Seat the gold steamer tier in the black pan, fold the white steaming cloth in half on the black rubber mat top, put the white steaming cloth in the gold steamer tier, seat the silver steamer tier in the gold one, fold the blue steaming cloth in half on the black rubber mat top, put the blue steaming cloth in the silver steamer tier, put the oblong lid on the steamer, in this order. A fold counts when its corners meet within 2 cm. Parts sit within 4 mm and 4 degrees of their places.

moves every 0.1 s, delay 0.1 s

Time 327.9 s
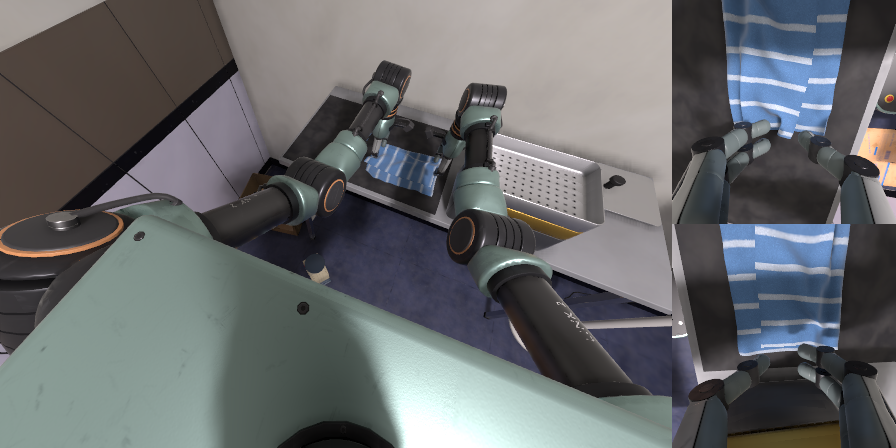C563 R580636370504599512536487592030t500476646i512523646m488523646e562586285 L534635389505599513464514408030t500524646i512477646m488478647e489588314

hold
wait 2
R499500499
hold
hold
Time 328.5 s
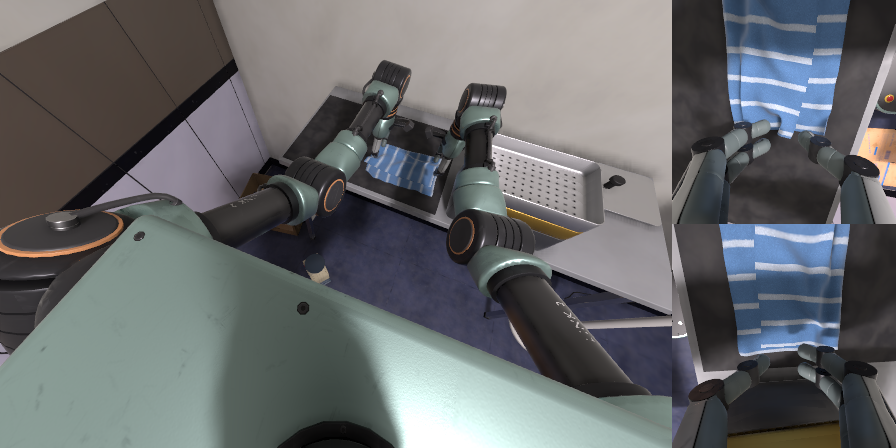C563 R580636370504599512536487592030t500476646i512523646m488523646e562586285 L534635389505599513464514408030t500524646i512477646m488478647e489588314

R500498499
hold
R500500499501500500500 L500500499
R499506500503500500500 L502506501503500499500
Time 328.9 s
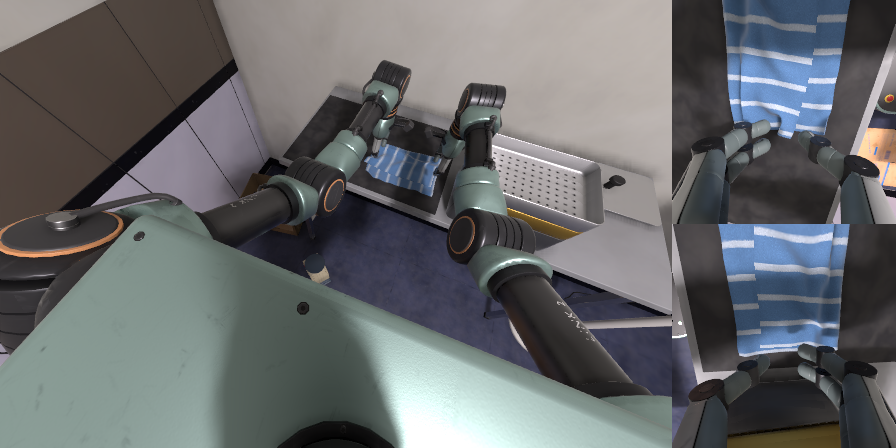C563 R580636371504599513536486592030t500476646i512523646m488523646e562586285 L534636389505599513464514408030t500524646i512477646m488478647e489587314

R497512501505500500500 L503513504506500497500
R496516501505500501500 L504519506507500497500
R497520502506500501500 L504521507507500497500
R499518501 L503518503505500498500
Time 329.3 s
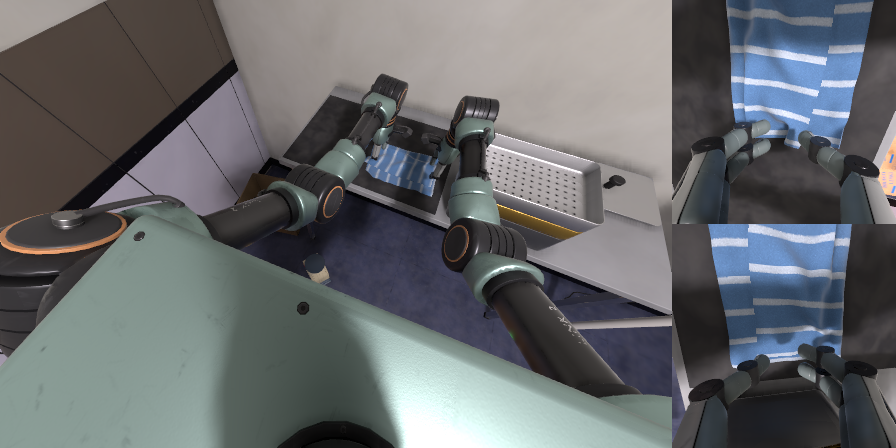C563 R579643372504598520536480591030t500476646i512523646m488523646e561591282 L536643392509597522464524410030t500524646i512477646m488478647e488591311

R499514499 L501514500
R499508499 L500509499
R499506498 L499506499
hold
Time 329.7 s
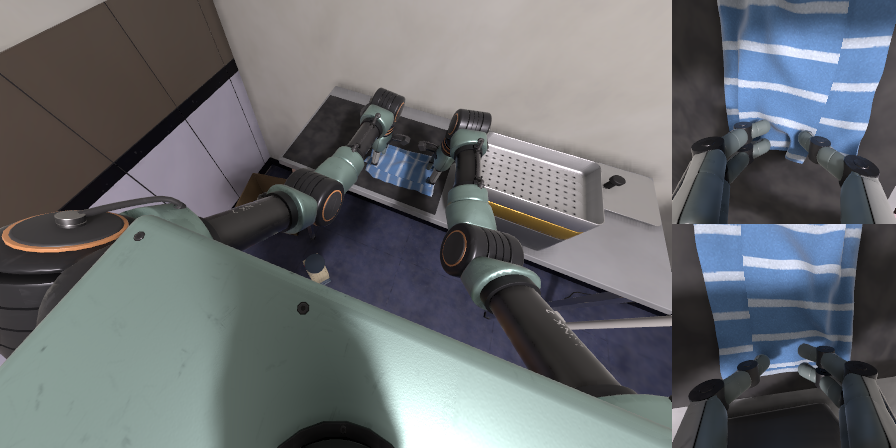C563 R579648372503598521536479591030t500476646i512523646m488523646e561592281 L536649393509597524465526410030t500524646i512477646m488478647e488592311

hold
R500499499
hold
hold
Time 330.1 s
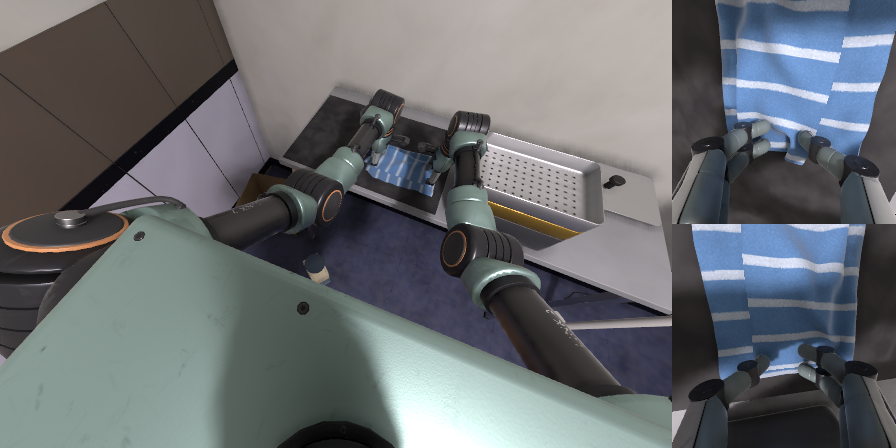C563 R579649372503598521536479591030t500476646i512523646m488523646e561592281 L536649392509597524465526410030t500524646i512477646m488478647e488592311

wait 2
L499500498
R499500498
L500500498
R499500495499500501500 L499500494498500501500
R499501492498500501500 L499500490497500501500
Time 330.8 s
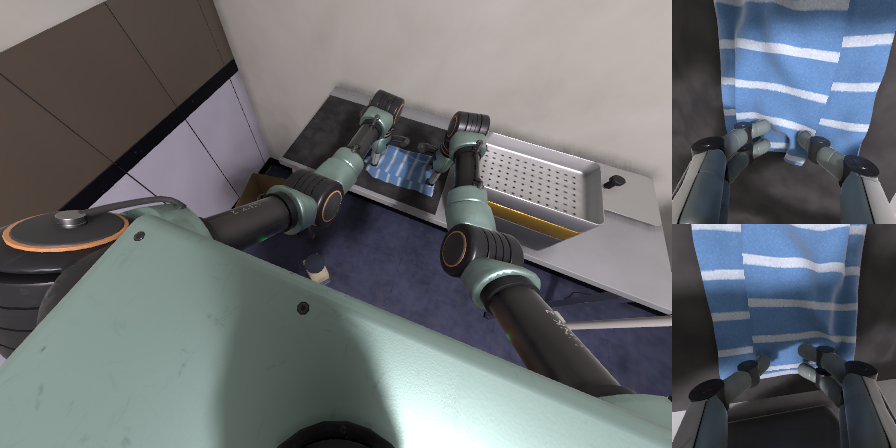C563 R579649372503598521536479591030t500476646i512523646m488523646e561593281 L536649392509597524465525410029t500523645i512477646m488478647e488592311

R500501491497500501500 L499500488496500501500
R499501491497500501500 L499500487496500502500
R499501490497500501500 L499500488496500502500
R499500490497500501500 L499499488496500502500
